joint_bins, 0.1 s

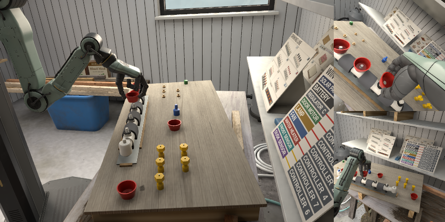R joints 18 -4 139 8 -98 -8, 471 -81 858, 1 0 -100, 99 -11 1, 46, tips 19 20 149, 31 85 150, 8 86 150, -13 51 68. Torso joints 566. Base. Camera 396 -1098 1264, 19 88 -44, 97 -24 -7

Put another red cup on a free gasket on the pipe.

128 126 127 128 131 128 70 128 128 128 128 128 128 128 128 128 128 128 128 128 128 128 128
